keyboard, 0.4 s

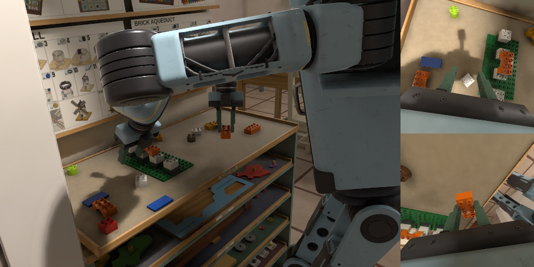R 66 413 1029, -4 96 -29, 99 1 -11, 31. L -212 399 831, -37 86 34, 68 0 73, 47. Base. Camera 1305, -2 38 92, 100 5 0

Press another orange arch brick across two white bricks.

R> a50 r7 s33 i1 q16 l1 x30 L> a22 f18 s83 e1 l1
